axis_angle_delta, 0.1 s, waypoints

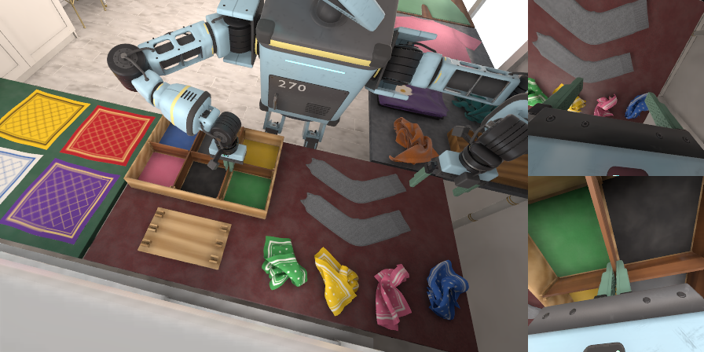R 349 -203 65, -1 1 -100, 0 -100 -1, 4. L 374 396 260, -1 1 -100, -1 100 1, 110. Base. Camera 785 -43 793, -51 -4 -86, -22 97 9

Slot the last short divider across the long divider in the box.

right position: 0.0 0.0 -0.6; rotation: -0.23 -0.97 -0.11 0.7; gripper: 0.0
left position: 0.0 -0.1 0.0
base: -0.1 0.0 0.0
